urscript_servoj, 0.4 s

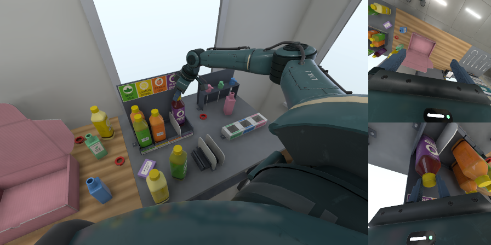R joints 85 57 -98 73 100 -54 -22, 592 -372 197, 34 22 -91, -57 82 -1, 32. L joints 168 33 -147 67 -38 115 -166, 382 337 664, 0 0 -100, 0 100 0, 110. Torso joints 498. Base. Head -36 46. Camera 95 -48 627, 56 -41 -72, -59 -81 0
servoj([1.4802, 0.9988, -1.7121, 1.2742, 1.7372, -0.9503, -0.3892]) # right
rq_move(181) # right
servoj([2.9351, 0.5725, -2.5658, 1.1744, -0.6622, 2.0089, -2.9036]) # left
rq_move(0) # left
set_torso([0.498])
set_base([0.000, 0.000, 0.0000])
set_head([-0.6328, 0.7997])

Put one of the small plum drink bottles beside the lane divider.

servoj([1.4852, 1.0097, -1.7038, 1.2859, 1.7370, -0.9527, -0.3980]) # right
rq_move(252) # right
servoj([2.9370, 0.5736, -2.5660, 1.1757, -0.6623, 2.0094, -2.9033]) # left
